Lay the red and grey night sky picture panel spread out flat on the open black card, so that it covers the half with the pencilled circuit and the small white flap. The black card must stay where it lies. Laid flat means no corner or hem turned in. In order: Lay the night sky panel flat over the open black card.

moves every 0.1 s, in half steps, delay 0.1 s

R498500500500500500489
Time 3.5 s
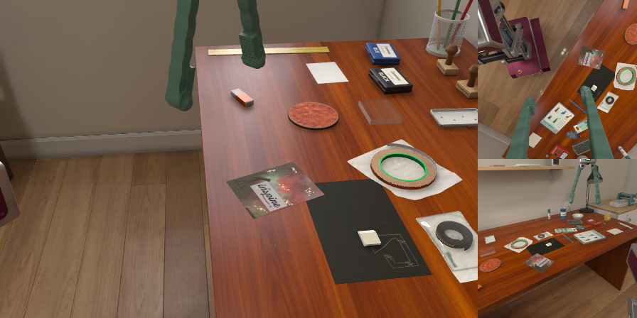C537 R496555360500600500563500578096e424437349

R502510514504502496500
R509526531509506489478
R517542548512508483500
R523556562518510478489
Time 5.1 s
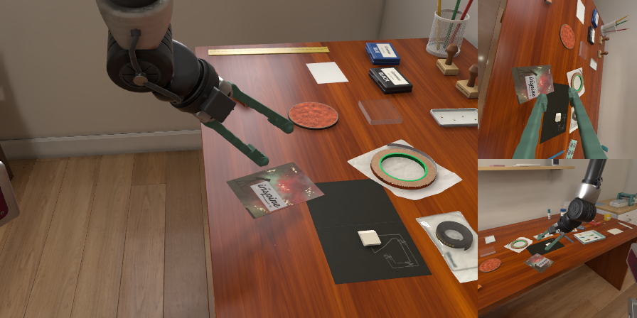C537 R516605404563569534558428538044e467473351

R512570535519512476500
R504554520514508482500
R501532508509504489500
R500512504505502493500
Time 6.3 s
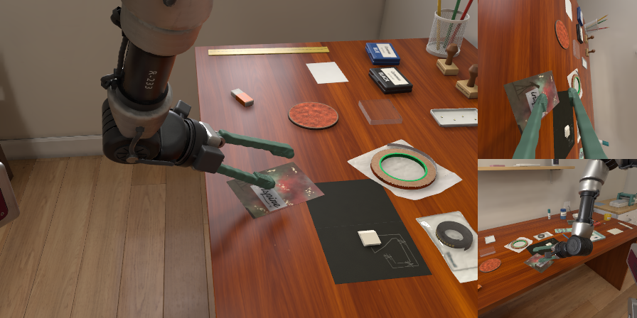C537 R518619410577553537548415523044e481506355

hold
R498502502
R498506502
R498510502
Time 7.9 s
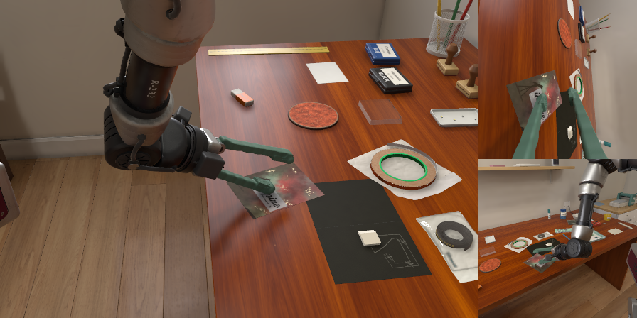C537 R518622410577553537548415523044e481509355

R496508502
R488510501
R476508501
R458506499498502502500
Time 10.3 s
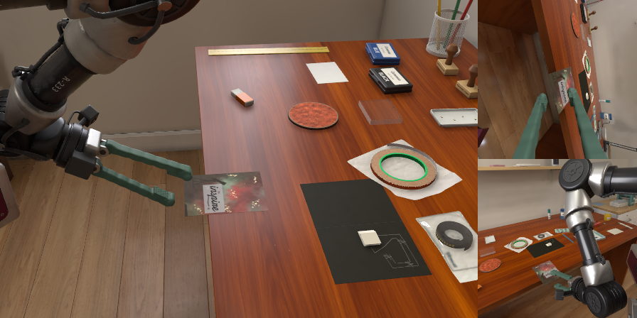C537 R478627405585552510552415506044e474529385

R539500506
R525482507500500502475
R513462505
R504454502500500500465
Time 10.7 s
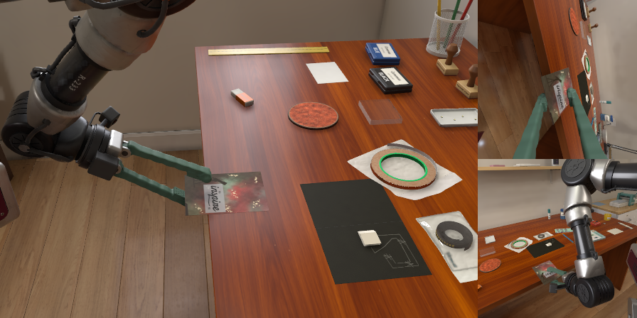C537 R486626406584553509553415506032e475525383

R502456502
R500464502
R500478502
hold
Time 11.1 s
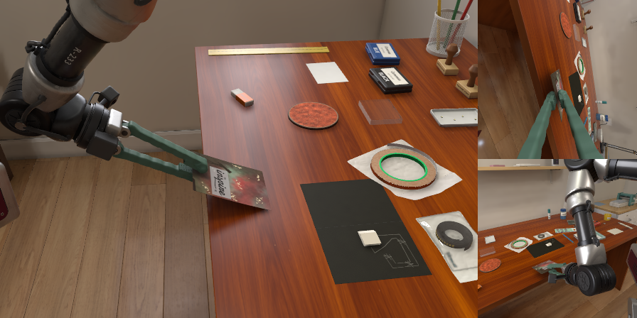C537 R487617406584553510553415506003e475516381

hold
hold
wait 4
R521468506
R547440505
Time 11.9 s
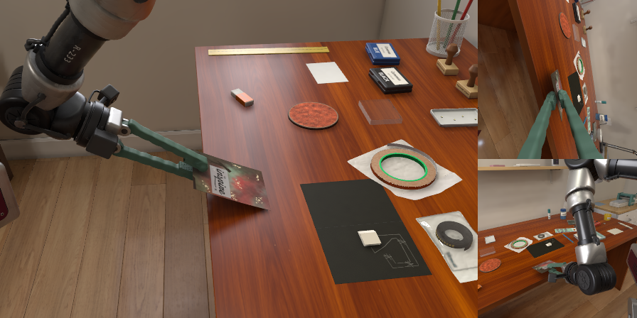C537 R487617406584553509552415506003e475515381

R563440491
R568456476500498500500
R574466464
R578472455500498500500
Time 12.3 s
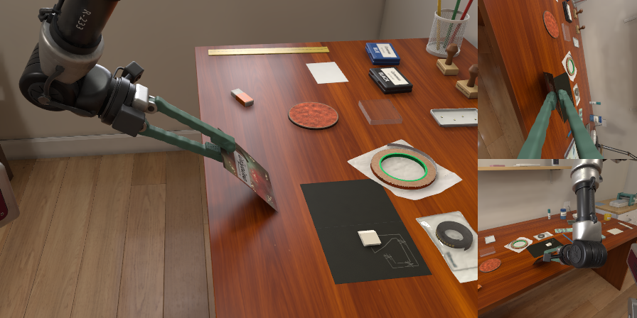C537 R502605403584553510552415506003e475496366

R581476451
R581480449
R579484449
R579488447500498500500
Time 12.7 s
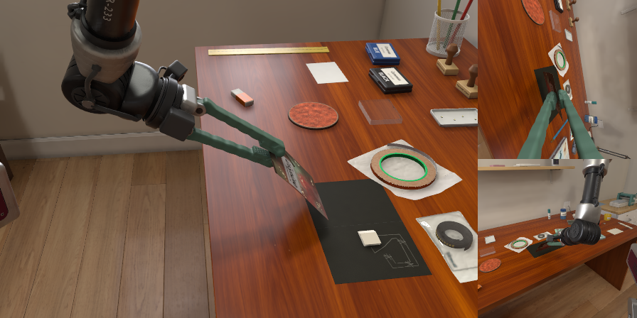C537 R518601393584553510552415506003e475489354

R581492449
R579498449
R577512449
R567528454
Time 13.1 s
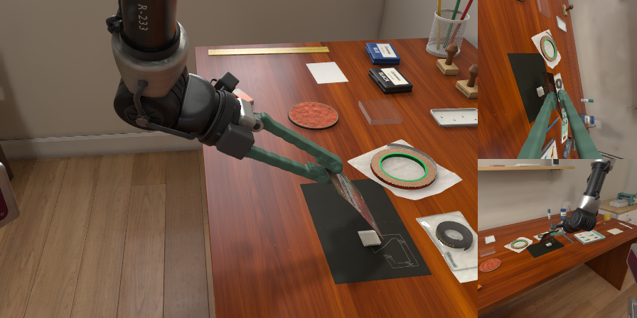C537 R536600381584553510553415507003e474485342

R543540471500498500500
R513548489
R481554496
R460558498
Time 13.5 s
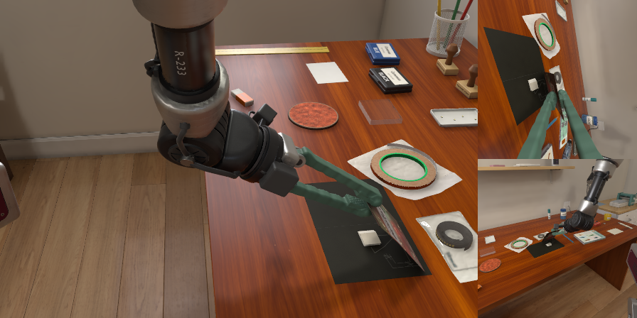C537 R546608374584553511553415507003e477493335

R460556498
R470546499
R484526500
R494508501
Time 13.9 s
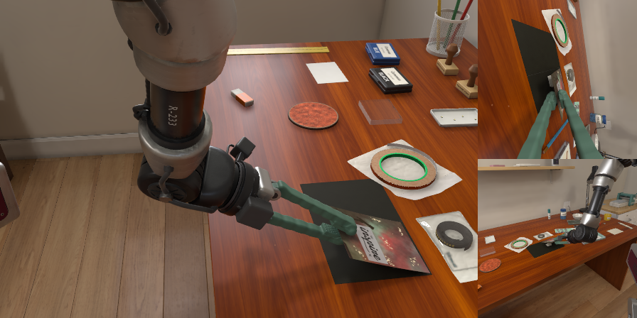C537 R539620373584553511553415507003e481505334

R498500502
hold
R498498502500500500521
hold
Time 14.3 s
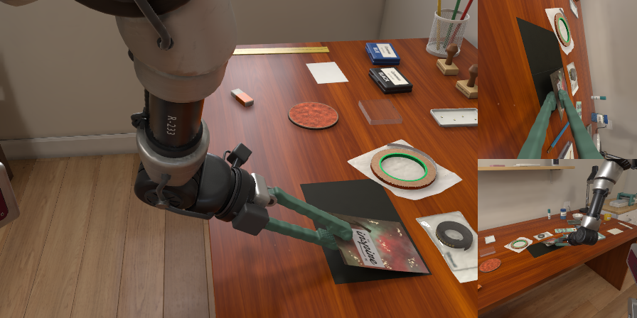C537 R538621373584553511553415507003e481506334

hold
hold
R498500502500500502506
R496504504498500516500
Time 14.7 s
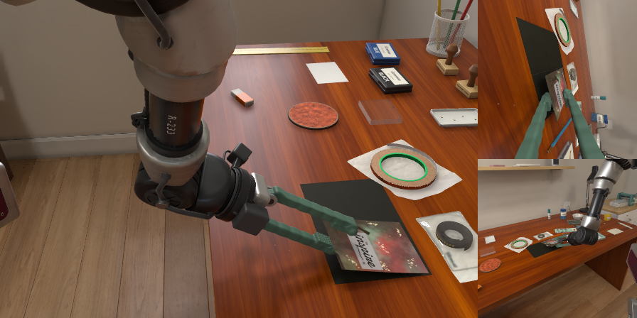C537 R538621373584553511553415507024e481506334

R495508507495500531500
R494506505494500537500
R492504503494500539500
R492502503494500539500
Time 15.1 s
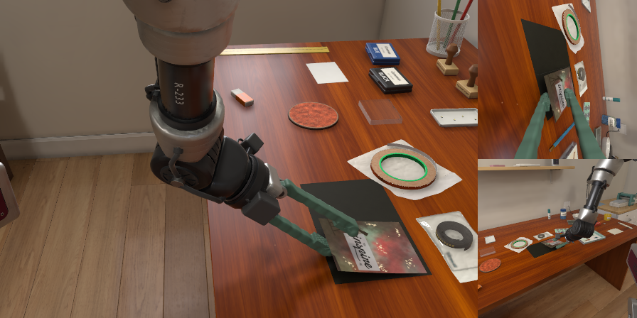C537 R538623373573568509567427509030e479497337

R492504503494500539500
R492504503494500541500
R490506503494500541500
R487504505496500539500
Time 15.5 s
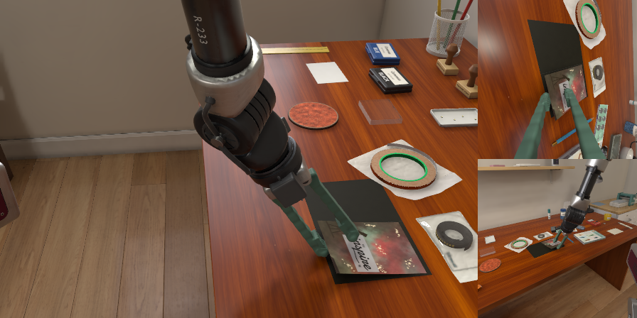C537 R536625373550586506586450512030e474486348

R482498504496500537505e473518642
R472466501495500531500
R459436494493500525519
R459410492496500515500
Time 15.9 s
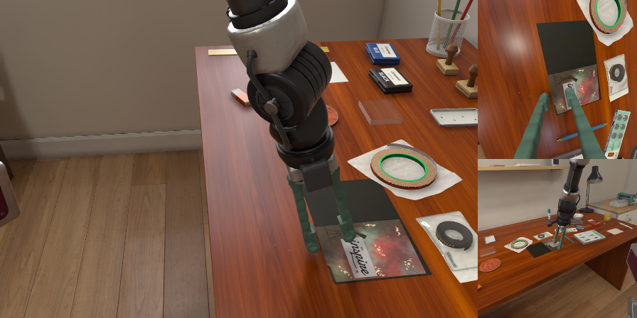C537 R533622373526597505596474513035e466483375

R467404496497500506500
R479436496
hold
R496500500
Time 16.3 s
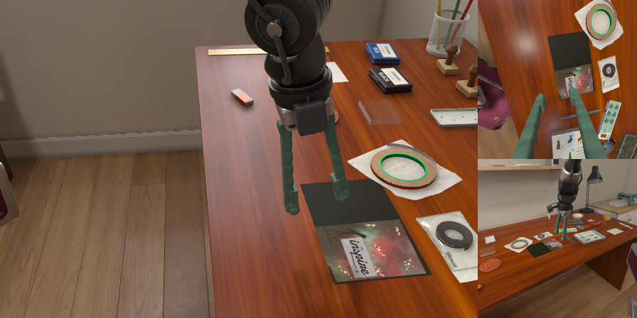C537 R527604372520598503597480513050e456471381

hold
hold
hold
hold
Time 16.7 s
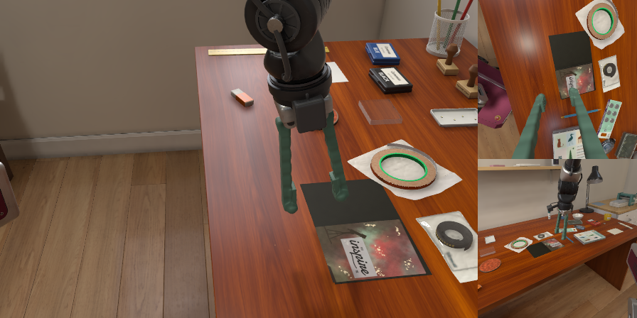C537 R527604372519598503597481513050e456471381

R498500500
hold
hold
hold
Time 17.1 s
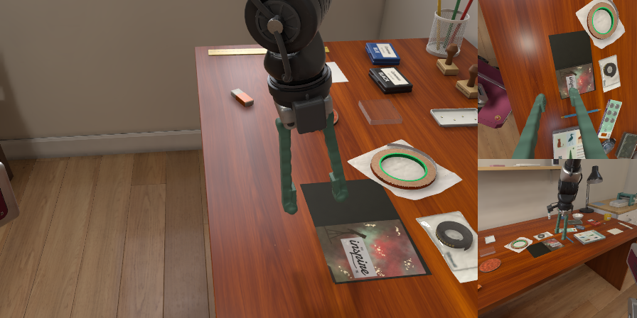C537 R527604372519598503597481513050e456471381

hold
hold
hold
hold
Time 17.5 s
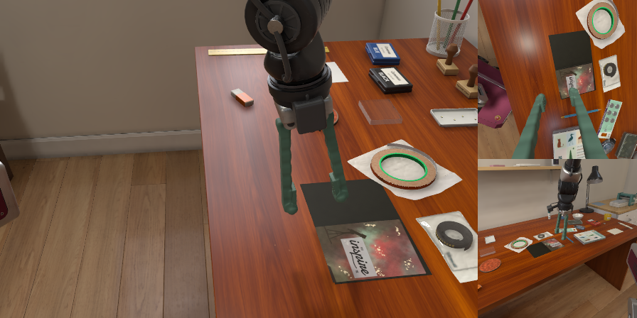C537 R527604372519598503597481513050e456471381

hold
hold
hold
hold
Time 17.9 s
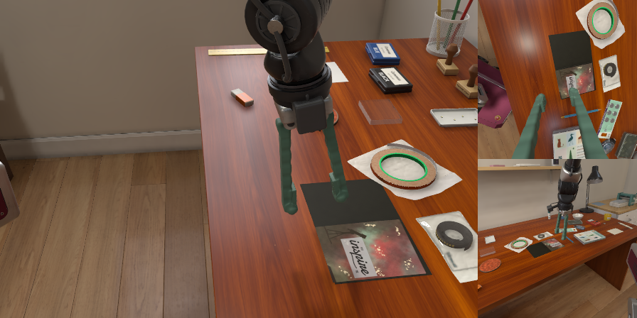C537 R527604372519598503597481513050e456471381

done
